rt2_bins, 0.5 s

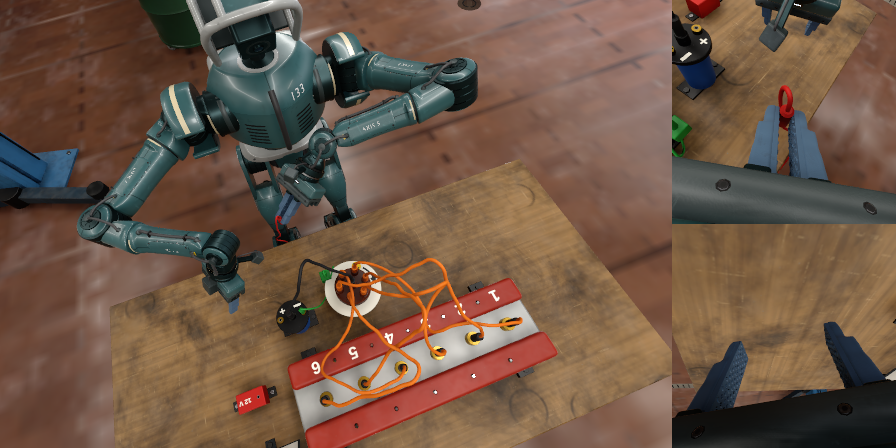R 455 -295 917, 19 -38 -91, 91 40 2, 70. L 351 -78 1025, 31 -70 -65, -92 -40 0, 10. Base. Camera 743 -35 1711, -42 9 -90, 35 93 -7

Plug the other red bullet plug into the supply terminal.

0 128 128 128 128 128 128 94 128 128 128 128 128 128 254 128 128 128
